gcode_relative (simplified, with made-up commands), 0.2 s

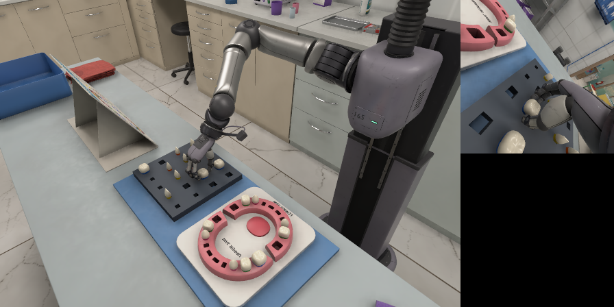R 507 -261 45, 0 0 -100, 100 -1 0, 32, tips 12 17 105, 20 61 105, 5 61 105, -9 34 55. Base. Camera 837 300 645, -47 -61 -64, -76 64 -5

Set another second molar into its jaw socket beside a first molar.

G91 G1 X-0.3 Y-0.2 Z0.4 A0.0 B0.0 C0.0 S22.5
M100 (thumb) 0.1 3.0 0.0
M100 (index) 0.0 -3.3 0.0
M100 (middle) 0.0 -3.2 0.0
